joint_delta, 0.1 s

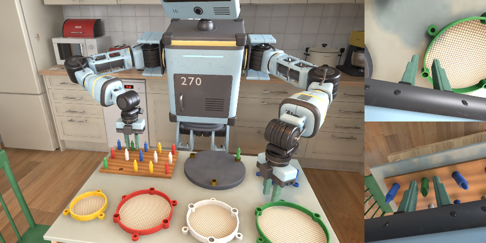R joints 91 67 -103 133 -112 76 -111, 307 -279 142, 0 0 -100, -2 100 0, 30. L joints 99 35 -101 75 89 -75 -19, 560 248 162, 0 0 -100, 86 50 0, 26. Torso joints 489. Base. Camera 1178 65 673, -90 -13 -41, -14 99 0

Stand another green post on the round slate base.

R501500501501501501500470 B500500500
